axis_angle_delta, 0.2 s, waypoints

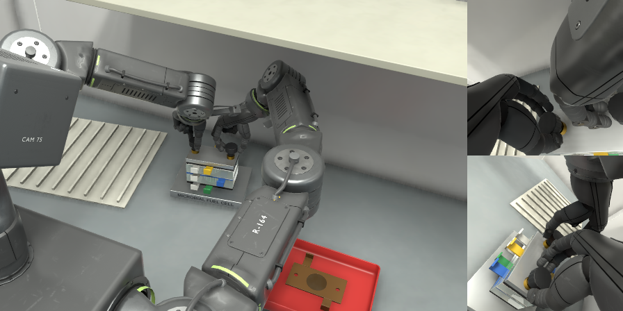R 628 -44 925, 0 0 -100, -15 99 0, 28, tips 13 19 105, 20 60 105, 5 60 106, -8 34 56, -18 33 50. L 615 38 926, 0 0 -100, -81 -59 1, 28, tips 13 -19 104, 20 -60 106, 6 -60 106, -8 -34 55, -17 -33 50. Base. Camera -169 -349 1575, 74 27 -62, 38 -92 4

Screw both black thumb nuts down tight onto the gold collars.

right position: 0.1 0.0 0.0; rotation: -0.03 0.01 -1.00 1.8; gripper: 1.8; thumb: 0.0 0.4 0.0; index: 0.0 -0.4 0.0; middle: 0.0 -0.5 0.0; ring: 0.0 0.0 0.0; little: 0.0 0.0 0.0
left position: 0.0 0.0 0.0; rotation: 0.01 0.05 -1.00 1.5; gripper: 1.9; thumb: 0.0 -0.3 0.1; index: 0.0 0.5 0.0; middle: 0.0 0.5 0.0; ring: 0.0 0.0 0.0; little: 0.0 0.0 0.0
base: 0.0 0.0 0.0
